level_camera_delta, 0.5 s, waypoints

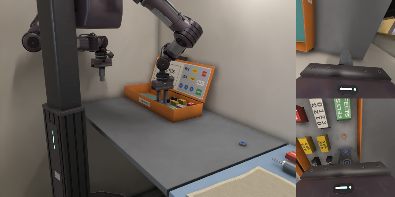R 76 421 1345, 0 100 0, -86 0 -51, 28. L -259 326 1477, 0 100 0, -76 0 -65, 0. Base. Camera 1278, 0 29 96, 100 -1 0

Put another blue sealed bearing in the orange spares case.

R501507498500500500510 L501500500500500500503 B500500500
